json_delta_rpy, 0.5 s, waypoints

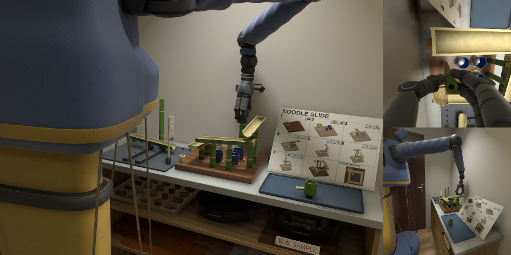R 794 -388 1008, -7 1 -100, -96 26 7, 9, tips 0 -15 175, 15 15 177, -15 19 178. Base. Camera -751 -500 1341, 94 22 -24, 23 -97 3

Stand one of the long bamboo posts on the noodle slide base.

{"arm": {"position": {"x": 0.4, "y": 0.1, "z": -3.6}, "rotation": {"roll": 0.1, "pitch": -0.1, "yaw": 0.0}, "grip": 0.00, "thumb": {"thumb_x": 0.0, "thumb_y": -1.0, "thumb_z": 0.0}, "index": {"index_x": 0.0, "index_y": -1.0, "index_z": 0.0}, "middle": {"middle_x": 0.0, "middle_y": -1.0, "middle_z": 0.0}}}
